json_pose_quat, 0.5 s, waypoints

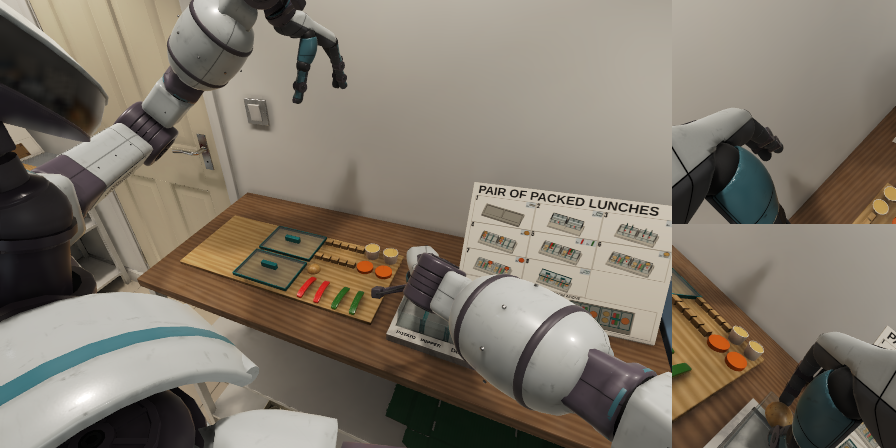R 666 -88 91, 28 9 -96, 80 53 29, 15, tips 21 33 153, 23 81 155, 9 56 78. L 720 240 488, 0 0 -100, -100 0 0, 119, tips 22 14 152, 30 -130 154, 6 -130 154. Base. Camera 88 -388 716, 59 57 -57, 66 -75 -6
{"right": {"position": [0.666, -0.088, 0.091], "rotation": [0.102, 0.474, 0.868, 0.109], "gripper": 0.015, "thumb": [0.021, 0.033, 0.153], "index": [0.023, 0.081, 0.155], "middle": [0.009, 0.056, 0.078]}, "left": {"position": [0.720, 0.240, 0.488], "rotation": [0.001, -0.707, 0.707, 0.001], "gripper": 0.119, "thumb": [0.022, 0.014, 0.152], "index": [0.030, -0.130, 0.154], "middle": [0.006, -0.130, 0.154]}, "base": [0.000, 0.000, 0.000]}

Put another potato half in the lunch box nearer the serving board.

{"right": {"position": [0.666, -0.088, 0.069], "rotation": [0.102, 0.475, 0.867, 0.109], "gripper": 0.001, "thumb": [0.022, 0.043, 0.151], "index": [0.024, 0.072, 0.153]}, "left": {"position": [0.719, 0.240, 0.488]}}
